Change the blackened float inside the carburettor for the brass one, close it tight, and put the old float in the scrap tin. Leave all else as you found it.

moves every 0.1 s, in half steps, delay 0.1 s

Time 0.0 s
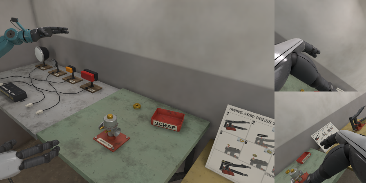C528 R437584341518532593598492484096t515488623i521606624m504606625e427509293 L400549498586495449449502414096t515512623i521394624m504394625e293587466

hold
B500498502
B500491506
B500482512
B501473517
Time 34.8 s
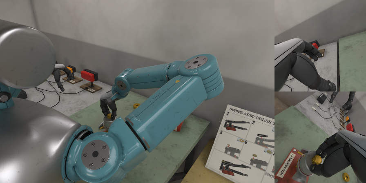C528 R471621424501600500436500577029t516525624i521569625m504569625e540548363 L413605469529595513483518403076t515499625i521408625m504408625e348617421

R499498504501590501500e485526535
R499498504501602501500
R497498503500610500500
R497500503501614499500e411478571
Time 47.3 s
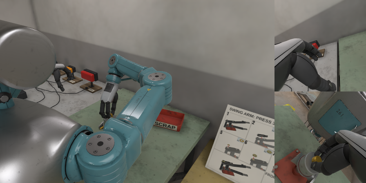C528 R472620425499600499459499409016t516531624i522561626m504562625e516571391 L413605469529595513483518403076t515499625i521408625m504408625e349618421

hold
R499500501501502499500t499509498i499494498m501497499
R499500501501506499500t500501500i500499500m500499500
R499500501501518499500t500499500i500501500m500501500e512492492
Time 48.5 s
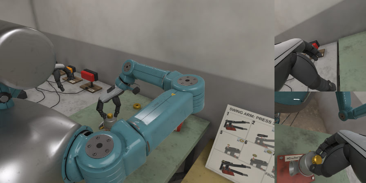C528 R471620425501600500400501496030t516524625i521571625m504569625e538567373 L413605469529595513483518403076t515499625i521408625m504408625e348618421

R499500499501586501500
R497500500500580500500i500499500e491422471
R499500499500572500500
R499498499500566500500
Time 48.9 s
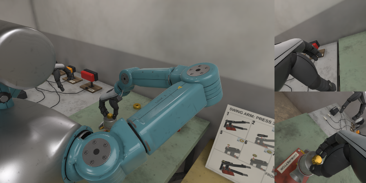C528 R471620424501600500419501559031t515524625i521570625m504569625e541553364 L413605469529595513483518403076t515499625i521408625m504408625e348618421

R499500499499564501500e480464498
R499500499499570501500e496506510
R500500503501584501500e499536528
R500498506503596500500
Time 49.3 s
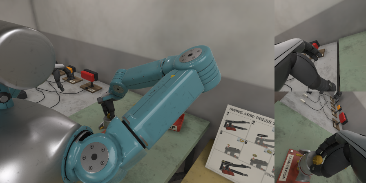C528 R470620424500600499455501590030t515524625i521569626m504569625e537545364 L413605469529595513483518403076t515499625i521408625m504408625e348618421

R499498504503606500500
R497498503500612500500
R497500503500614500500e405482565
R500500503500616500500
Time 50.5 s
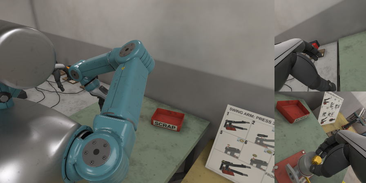C528 R471620425500600500594500465030t515524625i521569626m504569625e497548391 L413605469529595513483518403076t515499625i521408625m504408625e348617421

hold
hold
Rt500501500i500499500m500499500
Rt500506500i500494500m500495500
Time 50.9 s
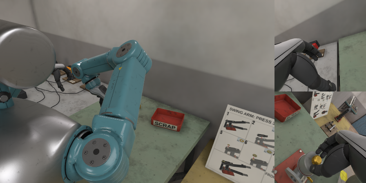C528 R471620425500600500590500456030t515524625i521569626m504569625e496548391 L413605469529595513483518403076t515499625i521408625m504408625e348617421

hold
R500500500500498500500t500505500i500494500m500495500
Rt500505500i500494500m500494500
R500500500500498500500t500499500i500499500
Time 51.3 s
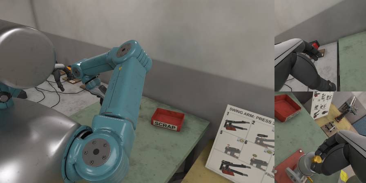C528 R471620425500600500590500457020t515529625i521564626m504564626e496548391 L413605469529595513483518403076t515499625i521408625m504408625e348617421

R500500500500494500500t500502499i500497499m500499499
R499502501500480500500t500508498i499494498m500498499
R497502500500464500500t501515496i499490497m500497498
R499500499500432500500t501513496i499491497e516476485
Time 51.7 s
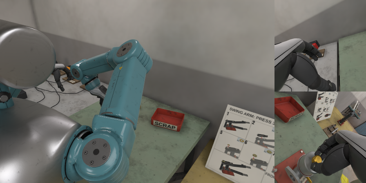C528 R471620425500600500594500466018t515530624i521563626m504563625e497547391 L413605469529595513483518403076t515499625i521408625m504408625e348617421

R499500499500404500500i500490497m501495498
R499500499500390500500t500513496i500489497
R499500499499386501500t500515496m501495498e560474465
R499500499499386501500t500517495i499488496m500494498
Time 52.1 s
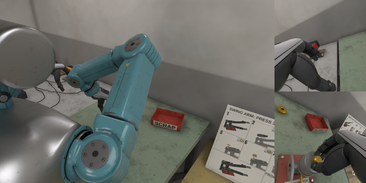C528 R471620425500600500594500534016t516531624i522562626m504562625e503542387 L413605469529595513483518403076t515499625i521408625m504408625e348617421

R500500497500386500500t501517495
R500500497500386500500e593504449
R500500497500386500500
R503500497499386501500e594520436
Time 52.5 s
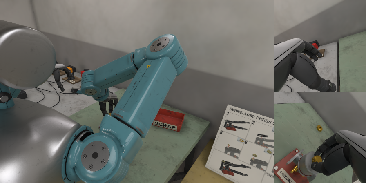C528 R470620425500600500538500593016t515531624i522561626m504562625e519540377 L413605469529595513483518403076t515499625i521408625m504408625e348618421

R503500497499390501500
R503502497499406501500e554512451
R503502500499422501500
R503502500499430501500
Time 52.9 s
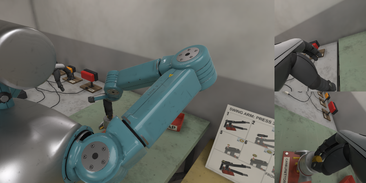C528 R470620424501600500465500594016t515531624i522562626m504563626e535544366 L413605469529595513483518403076t515499625i521408625m504408625e348618421

R503500500499432501500e526534491
R503500500500434500500
R501502501500434500500
R503502503500428500500
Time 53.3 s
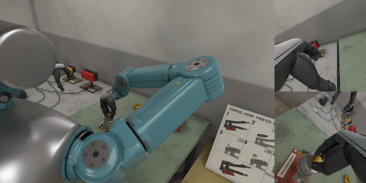C528 R471620424500600500425500567016t515531624i522561626m504563626e540550363 L413605469529595513483518403076t515499625i521408625m504408625e348618421

R504500501500416500500
R501502501500406500500
R501502501500396500500e465552557
R503500503500390500500
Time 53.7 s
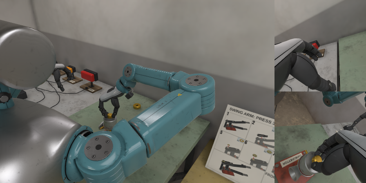C528 R471620424500600500401500511016t516531624i522561625m504562625e541564369 L413605469529595513483518403076t515499625i521408625m504408625e349618421

R503502503500386500500e429520571
R500502503501384499500
R500500503501384499500
R500500503500390497500e410504557
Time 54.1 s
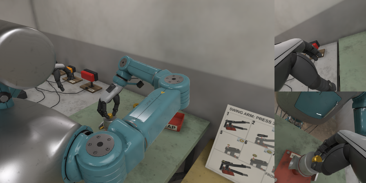C528 R471620425499600501424499435016t515531624i522561625m504562625e528570383 L413605469529595513483519403076t515499625i521408625m504408625e349617421

R499498501500426497500
R499494501501468496500
R500492500
R499490501
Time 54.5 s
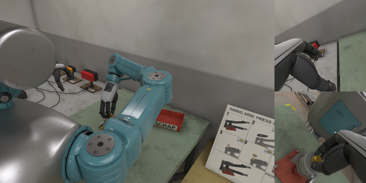C528 R471619425499600500459499409015t516531624i522561625m504562625e516571391 L413605469529595513483518403076t515499625i521408625m504408625e349618421

hold
hold
hold
R501492499t501515495i499490496
R500486500500508500500t501513496i499492497
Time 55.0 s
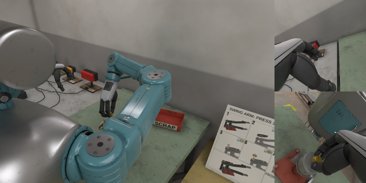C528 R471618425500600500459500409015t515531624i522561625m504562626e516570391 L413605469529595513483518403076t515499625i521408625m504408625e349618421

R500488500500540500500t501511497i499493498m501495498e529488483
R500496500499576499500t501510497i499494498e556492467
R503498500499596499500m500496498
R503500500500600500500t501509498i499494498m500496498e577494446
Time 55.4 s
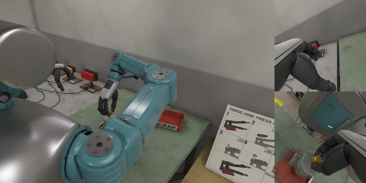C528 R471616425501600500436501423016t515531624i522561625m504562626e521568388 L413605469529595513483519403076t515499625i521408625m504408625e348617421

R500498500501598501500i499495499
R499500499501598501500t501509498e567478434
R500500500501600501500t501509498m500497499
R503498500500594503500
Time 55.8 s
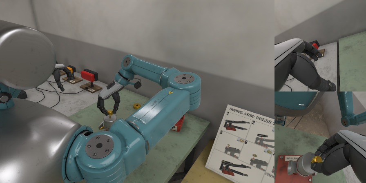C528 R471617425501600500401501484017t515530624i521562626m504562625e536566376 L413605469529595513483518403076t515499625i521408625m504408625e348617421

R511490502500564503500
R524482506501534501500 L504500498
R546488511500526500500e521486468 L518502486500504500500
R567500514500530500500e525496463 L538502472501506501500
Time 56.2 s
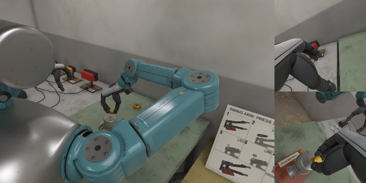C528 R474615426501600500405501532017t515530624i521562626m504562625e543561366 L413605469529595513483518403076t515499625i521408625m504408625e349617421

R580506518500534500500e526504456 L560504457501510501500
R580508518500536500500t500508498e524502457 L576504444500514500500
R573514517500538500500e520500462 L583504437500516500500
R565522514500538500500 L585504434500516500500
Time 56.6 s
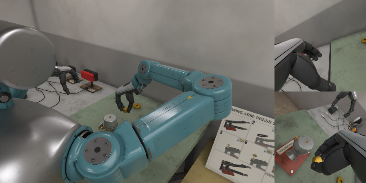C528 R489615429500600500416500554017t515530624i521562626m504562625e548560358 L424606461529595511476519405076t515499625i521408625m504408625e356619422

R559542512501538499500 L587506435500516500500
R550564510501536499500 L588506436499516499500
R532586507500534500500 L587504435499516499500e564496500
R516598503500530500500 L587504435500516500500e550478510
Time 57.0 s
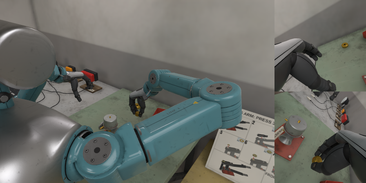C528 R502624431500600500433500574017t515530624i521562626m504562625e551563352 L442607446531595508465519408076t515499625i521408625m504408625e370620423

R504592501501526499500e501528511 L587504435500516500500e538460520
R500580500501520499500 L585508437499516499500e533450524
R500558500500514500500 L579516441499516499500e528448522
R500540500 L568526448499514499500e521454519
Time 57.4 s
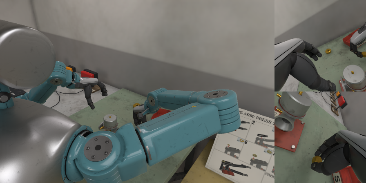C528 R504643432500600500449500586017t515530624i521562626m504562625e551568354 L461608433531595505455519413076t515499625i521408625m504408625e379612426

R500528500 L543532466e508468512
R500522500 L522534484e493482507
R500514500 L505522497e489492504
L500508500500502500500
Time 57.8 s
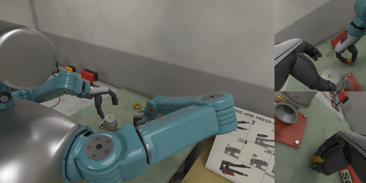C528 R504649432500600499451501587017t515530624i521562626m504562625e551571356 L470613425531595503450519416076t515499625i521408625m504408625e382605429

hold
hold
Rt500506499i500496499m500498499 L500518500t500499500i500502500m500502500
Rt500502500i500499500m500499500 L499534499500500497500t500498500i500503500m500501500
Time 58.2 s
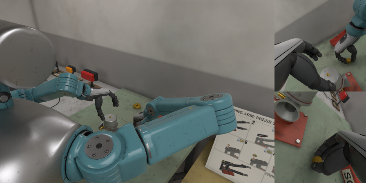C528 R504651432500600499451501587017t515530624i521562626m504562625e550571356 L471615425531595502449519416076t515499625i521408625m504408625e381604429

Rt500499500i500501500m500501500 L499542499t500494501i500506501m500503500
R500496500t500499500i500501500m500501500 L500540500t500501500i500501500m500501500
R500482500t500498500i500502500m500502500 L500536500t500497500i500502500m500502500
R500464500t500498500i500503500m500503500 L500528500t500502499i500498500m500499500
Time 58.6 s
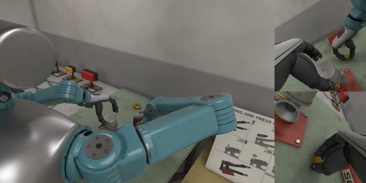C528 R504650432500600499451501587020t515528625i521563626m504564626e550571356 L471623424532595502449519416069t515495625i521412626m504410625e378610427

R501448499t500495500i500507500m500506500 L499516499t500500499i500501500m500501500
R500440500t500490500i500511500m500510500 Li500498500m500499500
R499448499t500486500i500515500m500514500 L500502500t500501500
R500464500t500484500i500516500m500516500
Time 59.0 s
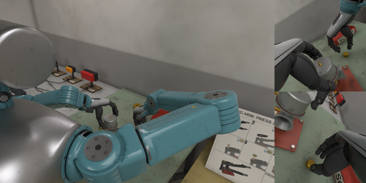C528 R504641432500600500451500587031t515524625i521569626m504570626e551567353 L470627424533595502449519416071t515496624i521412625m504410625e377612426

R500482500t500489499
Ri500506499
hold
hold
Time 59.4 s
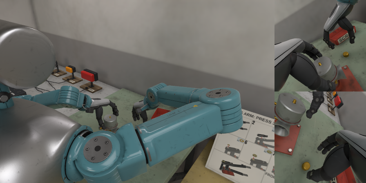C528 R504636432500600500451500587061t515509624i521585626m504585626e551566352 L470627424532595502449519416073t515497624i521410625m504409625e377612426

hold
Lt500494500i500505500m500506500
Lt500489500i500511500m500511500
Lt500488500i500512500m500512500
Lt500489500i500512500m500512500
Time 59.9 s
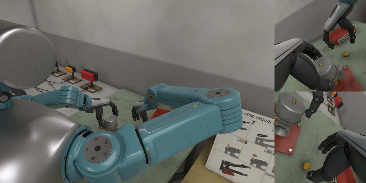C528 R504636432500600500451501587062t515508624i521585625m504585625e551566352 L470627424533595502449519416063t515492624i521415625m504415625e377612426

Lt500499500i500501500m500502500
Lt500495499i500503499m500501499
Lt500488499i499507499m500503499
Lt501483498i499511499m500505499
L500488500m500506499
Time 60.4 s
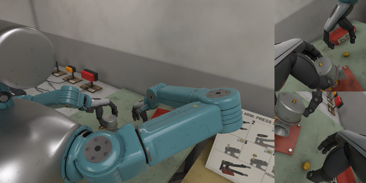C528 R504636432500600499451501587062t515508624i521585625m504585625e551566352 L471627424532595502449519416054t516487624i521419625m504419625e377612426

L500470500t501483498i500513499m500508499
L500454500
L500446500e515466513
R500488500 L492444503500498500500t500482497e508462515
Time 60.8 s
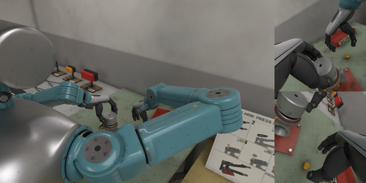C528 R504636432500600499451501587062t515508624i521585625m504585625e551566352 L470622424532595502449519416052t516487625i521420626m504420625e379609427

R500464500 L475446513499496501500
R497436500 L451460526499494501500
R490412499e496462486 L427486537500490500500
R480410496500506503500 L412506545500488500500
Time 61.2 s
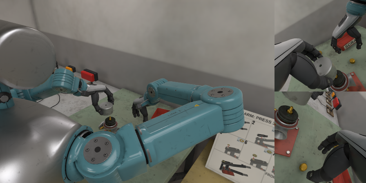C528 R504629432500600500451500587062t515508624i521585625m504585625e552564351 L465611427532595503451519415052t515487624i522421626m504421626e377603430

R464424492500512506500 L407514548500488500500
R457448488501520511500 L409522545499488501500e400508483
R454470489500528516500 L415538542500486503500e402510475
R451486489498532520500 L430558534501488501500e414522467
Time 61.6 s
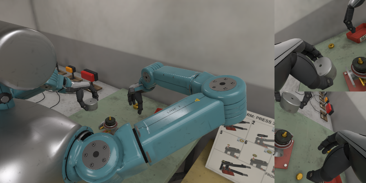C528 R497613430496600500459498591062t515508624i521585625m504585625e550556349 L447614437532595505459519411052t515487624i522421626m504421626e357606429

R444496488500534521500 L451582526500490500500e431536463
R440500487501534520500 L470592516499494501500
R437502484501534520500 L486592507499496501500
R437506484498532520500 L497580500500496500500t502482497
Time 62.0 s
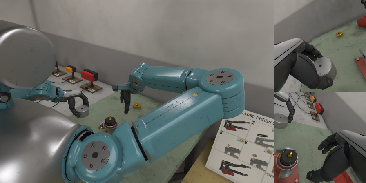C528 R485611428482598503482494598062t515508624i521585625m504585625e548553351 L435629443531595507465518408052t515487624i522421626m504421626e342612422

R441508485498532520500 L501560499
R454514489500526516500 L500534500
R471520493501514508500
R486520498 L500502500
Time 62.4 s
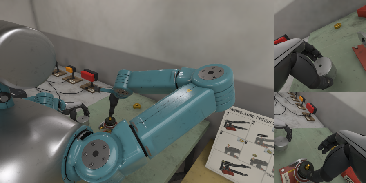C528 R473613425471595508505493600062t515508624i521585625m504585625e546553357 L435642443531595508467518407052t515487624i522421626m504421626e340618418

R496512499500502503500 L500500500
hold
hold
hold
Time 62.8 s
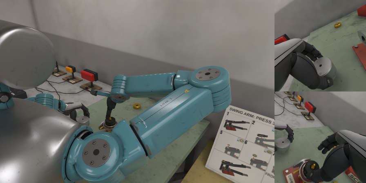C528 R471616425469595509508493599062t515508624i521585625m504585625e545555359 L435642443530595508467518407052t515487624i522421626m504421626e340618417

R501518501t500501501i500499501m501499500
R501534501499498499500
R500542500i500499500e501516511
R500540500
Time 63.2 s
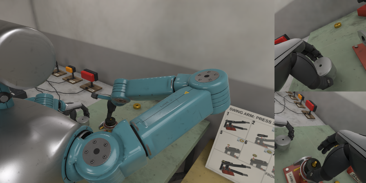C528 R471620425470595508507493600061t515509625i521585626m504585626e545557360 L435642443530595508467518407052t515487624i522421626m504421626e340618417

R500536497
R500530500
R500518500
hold
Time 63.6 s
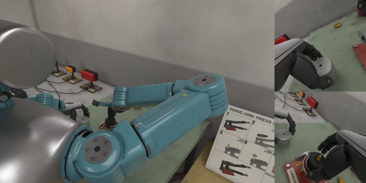C528 R471627425470595508507494600060t515509625i521584625m504585626e545561362 L435642443530595508467518407052t515487624i522421626m504421626e340618417

hold
hold
Rt501503499i500494500m500494500
Rt501508499i500489500m500489500
Rt500510500i500488500m500488500
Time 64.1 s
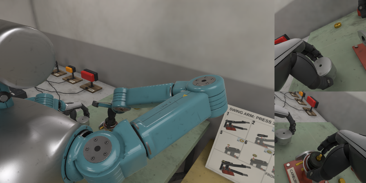C528 R471627425470595508507493600058t515510625i521583625m504584626e545562362 L435642443530595508467518407052t515487624i522421626m504421626e340618417

Rt500511500i500488500m500488500
Rt500510500i500489500m500489500
Rt500500499i500499499m500499499
Rt500505499i500497499m500499498
Rt501511498i499495498m500498498
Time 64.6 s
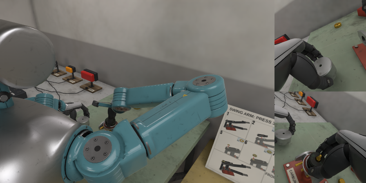C528 R471627425470595508507493600039t515517625i521572626m504571627e545562362 L435642443530595508467518407052t515487624i522421626m504421626e340618417

R501488499i499493499
R500468500t501512498i499491498m500494499
R500450500
R500440500e497456482
